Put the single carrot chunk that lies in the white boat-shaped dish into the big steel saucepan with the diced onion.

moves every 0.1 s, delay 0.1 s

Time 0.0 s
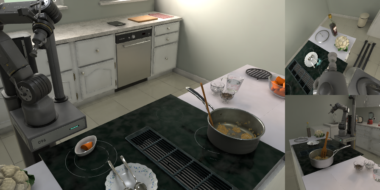C530 R411574437491557418401504514040e335565507

hold
R505511502502499500500
R514527505504499499500
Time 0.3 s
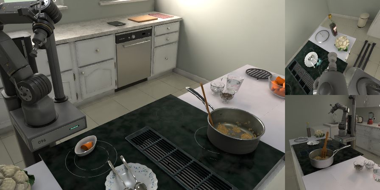C530 R411576438491558419401504513040e335564507

R521539508507498499500
R523544509510497499500
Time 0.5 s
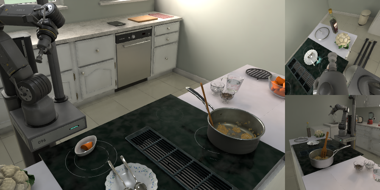C530 R416584439493562422401504512040e337563506

R523546509512496498500
R523547509513496498500
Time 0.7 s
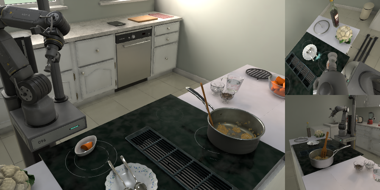C530 R421595441496568427401504510040e340561504

R522547509514496498500
R521547509514495498500
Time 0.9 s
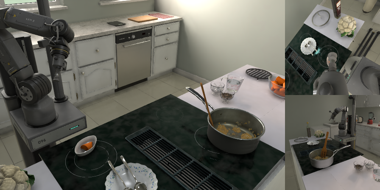C530 R426605443499576435400504507040e344559501

R521547508514495498500
R520548508515495498500
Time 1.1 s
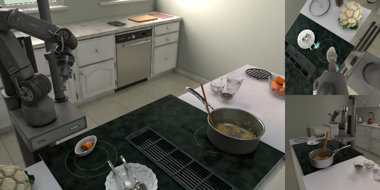C530 R431616445502582443400505504040e349557499

R519549507515495498500
R518549506513496498500
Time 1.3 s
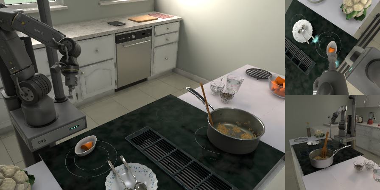C530 R435627447505588453400506501040e355555496

R516550504512496498500
R514550503511496498500
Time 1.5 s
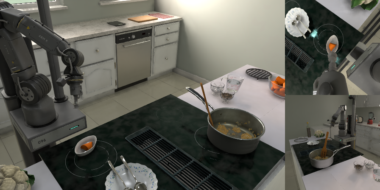C530 R439638447507592461400507499040e363553494

R512549501509497498500
R510547499506498498500
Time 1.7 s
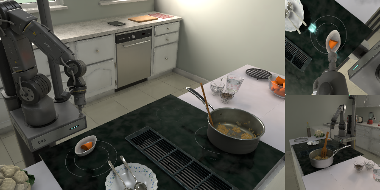C530 R442649448509594468400509498040e372551491

R507541498504498499500
R504533497
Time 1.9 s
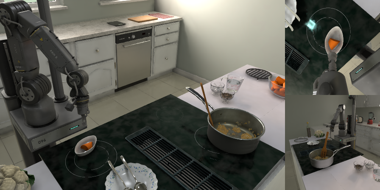C530 R444661447510595472400509497040e382551489

R502521498
R500509499
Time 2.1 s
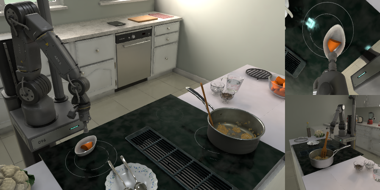C530 R444664447510595472400509496040e387552488

hold
hold
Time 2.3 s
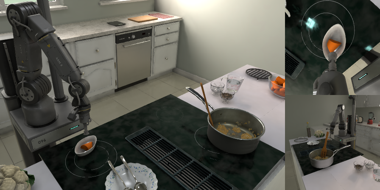C530 R444665447510595472401510496040e387552487

R500501499500500500460
R501511497
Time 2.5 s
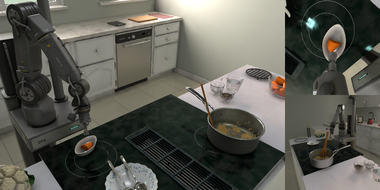C530 R444665446510595472401510496040e388552487

R502521494500501501500
R503522493
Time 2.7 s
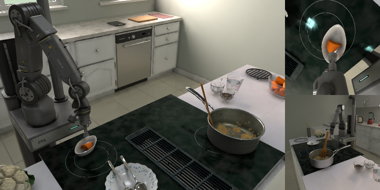C530 R445671445509595472400509497000e393553486

R502519494
R501514496
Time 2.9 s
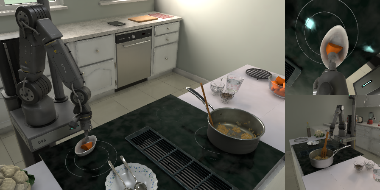C530 R445674444509595472400509497000e399554484

R501509497
hold
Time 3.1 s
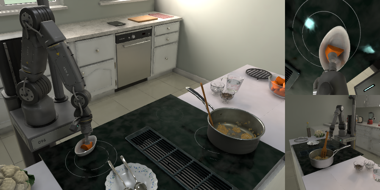C530 R445676443509595472400509497000e401555484

hold
R501493500
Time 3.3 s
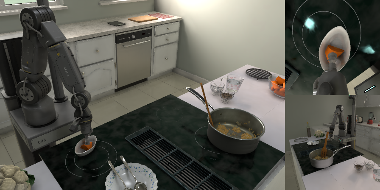C530 R445676443509595471400509497000e401555484

R501482499
R502471498
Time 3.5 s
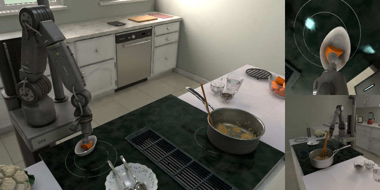C530 R445670443509595471400509497000e397554484

R504463495501499500500
R509458491501498500500
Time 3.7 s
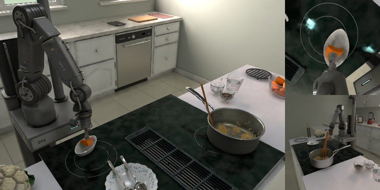C530 R447661441510596472400509496000e390552486

R512457486500497500500
R515459482500495501500
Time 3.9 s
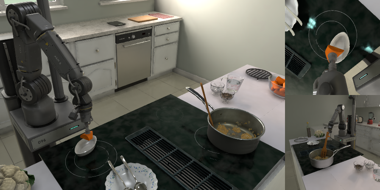C530 R449654439510596472401509494000e385552487

R518462479501494501500
R521466476501494500500
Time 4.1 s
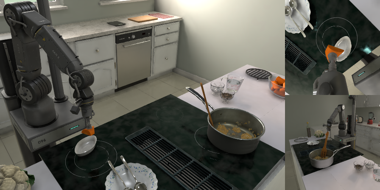C530 R453645434511596474401508490000e385552487

R524469473500494500500
R525471471500495500500
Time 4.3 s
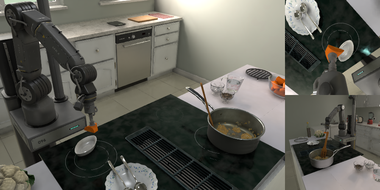C530 R459637427512596475402508484000e388552486

R526475471500495500500
R524479473500496500500
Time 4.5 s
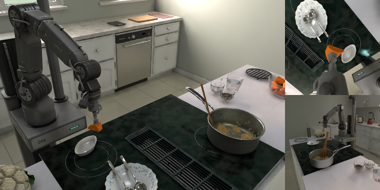C530 R465631420513596476402508481000e392553483

R520484476500497500500
R512491486
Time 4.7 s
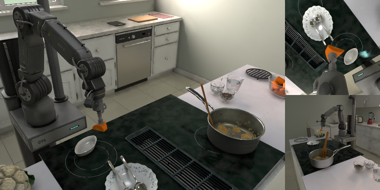C530 R469628416513596476403508479000e397554481

hold
hold
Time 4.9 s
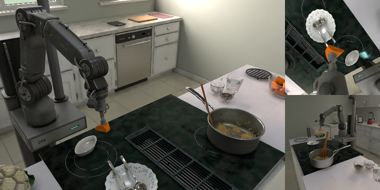C530 R469628415513596476403508479000e398555480

hold
hold
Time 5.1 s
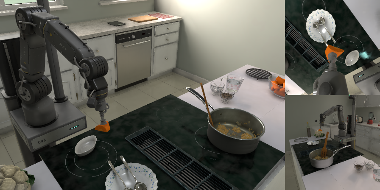C530 R469628415513596476403508479000e398555480

B500504500
B500511500
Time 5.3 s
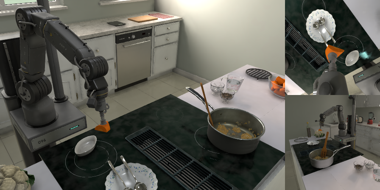C530 R469628416513596476403508479000e398555481

B500519500
B500527500
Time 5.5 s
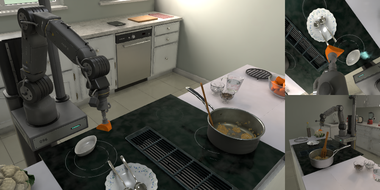C530 R472628418513596476403508479000e401555483

B500535500
B500541501
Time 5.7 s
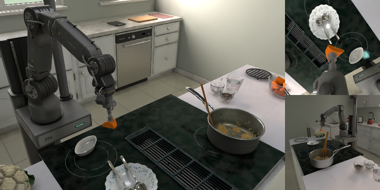C530 R480628425513596476403508479000e407555488

B501547501
B501553501
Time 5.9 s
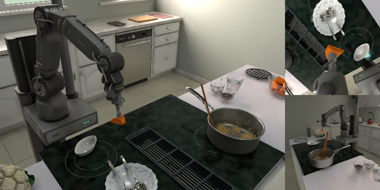C530 R488628432513596476403508479000e415555495

B500558500
B500561500
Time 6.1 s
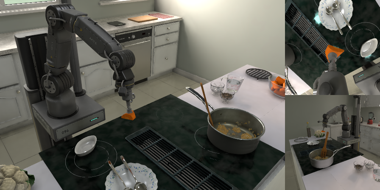C530 R496628438513596476403508479000e425555503

B500564501
B501567501
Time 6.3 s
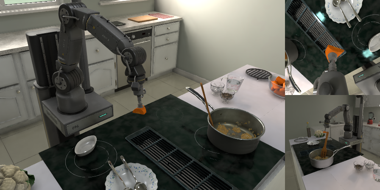C530 R507628448513596476403508478000e435555512

B501569500
B500570500
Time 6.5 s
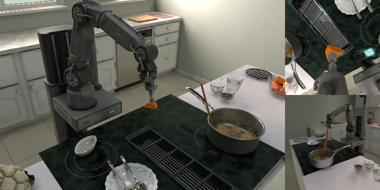C530 R519628458513596476403508478000e447555522

B501569501
B501568501
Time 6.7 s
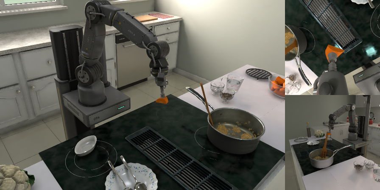C530 R531628468514596476403508478000e459555532

B500566501
B500563501
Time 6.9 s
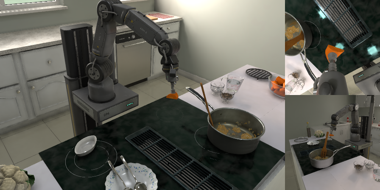C530 R545628480514596476403508478000e470555542

B501559500
B501554500
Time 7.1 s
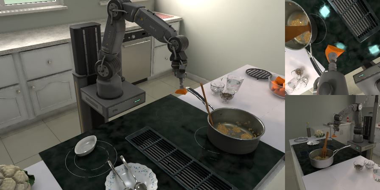C530 R555628488513596476403508478000e481555551

B500549500
B501543501
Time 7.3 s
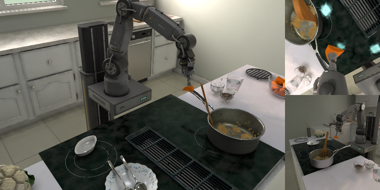C530 R561628494513596476403508478000e489555558

B501537501
B500530500
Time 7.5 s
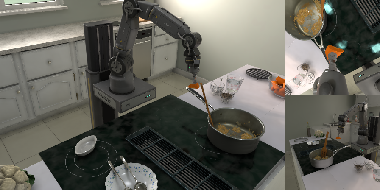C530 R569628501513596476403508478000e496555564

B500523500
B500515500
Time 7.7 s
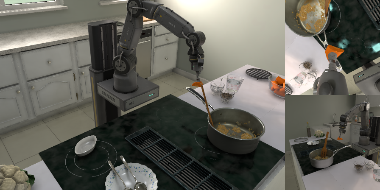C530 R572628504513596476403508478000e500555567

B500507500
hold
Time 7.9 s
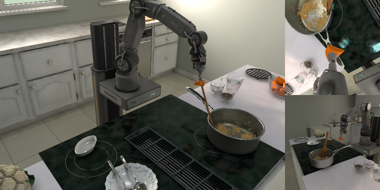C530 R573628504513596476403508478000e501555569

hold
hold
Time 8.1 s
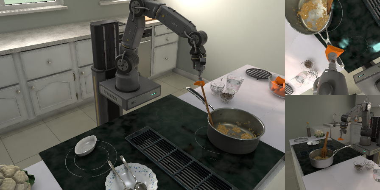C530 R573628504514596476403508478000e501555568

R500500500
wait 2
R513504490500501500500
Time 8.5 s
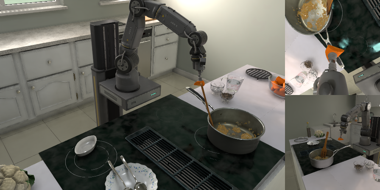C530 R573628504514596476403508478000e501555568

R527509478500502499500
R534514471500503499500
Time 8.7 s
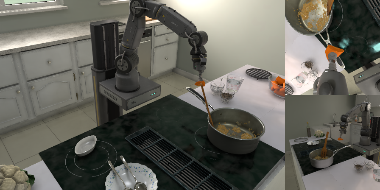C530 R577629501513596476403508479000e508557565

R533516470500504498500
R532518469500505498500
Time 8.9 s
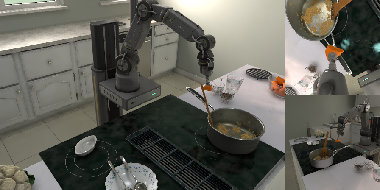C530 R586633493513596476402509483000e516562560

R531521468500505498500
R529525469500505497500
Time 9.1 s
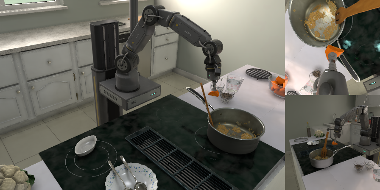C530 R591637487513596476402510486000e523568554

R526528469499505497500
R524531471499505498500
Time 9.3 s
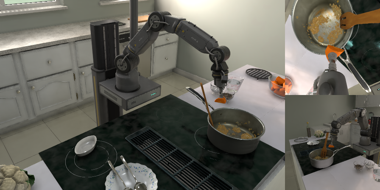C530 R597643480514596475401512489000e530575548

R522535474500504498500
R518538478
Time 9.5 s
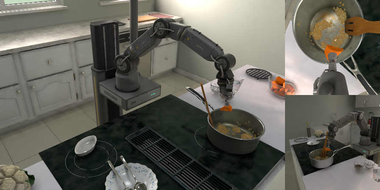C530 R602650474514596475401512493000e535583543

R514540481500501499500
R511537486e515530489
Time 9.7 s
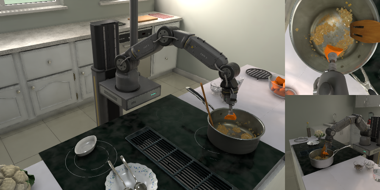C530 R606659470514596475401513494000e538590539

R508534490
R505528494
